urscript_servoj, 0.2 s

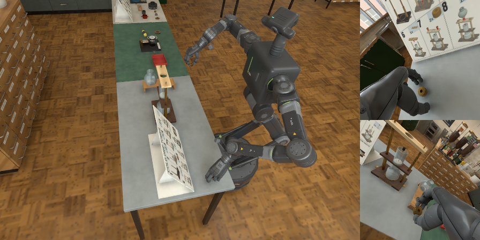R joints 77 84 -70 136 65 -70 51, 379 -296 252, 0 0 -100, 100 9 0, 18, tips 15 30 124, 24 63 125, 6 63 125, -10 43 56, -22 42 51. L joints 68 81 -110 118 18 -57 107, 355 429 17, 0 0 -100, -82 -57 0, 55, tips 15 -10 125, 24 -80 125, 6 -81 125, -10 -40 66, -22 -39 60. Torso joints 308. Base. Camera 668 931 1101, -13 -64 -76, -99 13 6
servoj([1.3446, 1.4578, -1.2258, 2.3668, 1.1285, -1.2164, 0.8897]) # right
rq_move(206) # right
set_thumb([0.015, 0.030, 0.124]) # right
set_index([0.024, 0.063, 0.125]) # right
set_middle([0.006, 0.063, 0.125]) # right
set_ring([-0.010, 0.043, 0.056]) # right
set_little([-0.022, 0.042, 0.051]) # right
servoj([1.1950, 1.4140, -1.9255, 2.0518, 0.3144, -0.9963, 1.8647]) # left
rq_move(108) # left
set_thumb([0.015, -0.010, 0.125]) # left
set_index([0.024, -0.080, 0.125]) # left
set_middle([0.006, -0.081, 0.125]) # left
set_ring([-0.010, -0.040, 0.066]) # left
set_little([-0.022, -0.039, 0.060]) # left
set_torso([0.308])
set_base([0.000, 0.000, 0.0000])

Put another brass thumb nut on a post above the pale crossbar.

rq_move(246) # right
set_thumb([0.015, 0.040, 0.121]) # right
set_index([0.023, 0.059, 0.124]) # right
set_middle([0.006, 0.058, 0.123]) # right
set_little([-0.021, 0.041, 0.052]) # right
servoj([1.1944, 1.4134, -1.9268, 2.0503, 0.3135, -0.9952, 1.8655]) # left
rq_move(130) # left
set_thumb([0.015, -0.014, 0.125]) # left
set_index([0.024, -0.075, 0.125]) # left
set_middle([0.006, -0.076, 0.125]) # left
set_little([-0.022, -0.039, 0.059]) # left
